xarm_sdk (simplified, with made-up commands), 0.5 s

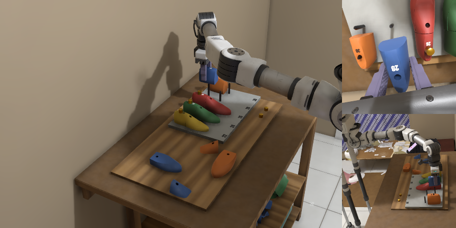R 812 -340 134, -1 0 -100, -4 100 0, 37. Base. Camera 199 1065 928, 41 -74 -54, -89 -46 -4
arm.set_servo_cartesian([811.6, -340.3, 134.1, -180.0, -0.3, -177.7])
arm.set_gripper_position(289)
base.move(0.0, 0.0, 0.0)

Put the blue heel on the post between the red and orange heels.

arm.set_servo_cartesian([811.0, -348.3, 130.1, -179.9, -0.1, -183.4])
arm.set_gripper_position(199)
base.move(-0.2, 0.0, 0.0)
